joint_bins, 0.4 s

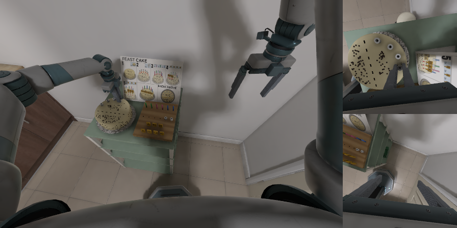R joints 141 -16 144 122 -129 -44 -63, 491 -347 333, -1 0 -100, 0 -100 0, 128. L joints 81 36 -99 72 87 -75 114, 716 304 99, 0 0 -100, 98 -22 0, 17. Torso joints 857. Base. Camera 130 -3 712, 59 -4 -81, -6 -100 0

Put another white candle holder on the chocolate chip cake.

128 128 128 128 128 128 128 255 128 128 128 128 128 128 128 57 128 128 128 128
